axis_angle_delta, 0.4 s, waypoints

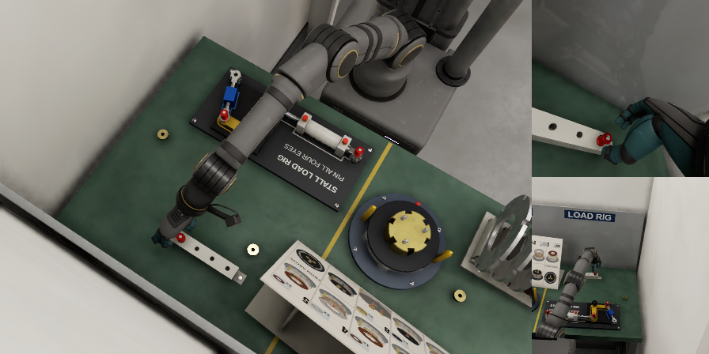R 675 -173 70, 0 -1 -100, 91 -42 0, 40, tips 13 13 105, 18 66 106, 3 66 105. Base. Camera 790 63 1066, -30 -14 -94, -53 85 4

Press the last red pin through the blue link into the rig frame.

position: -0.1 0.0 -2.3; rotation: 0.98 0.20 0.00 0.7; gripper: 2.5; thumb: 0.0 0.8 0.0; index: 0.0 -0.9 0.0; middle: 0.0 -0.7 0.0
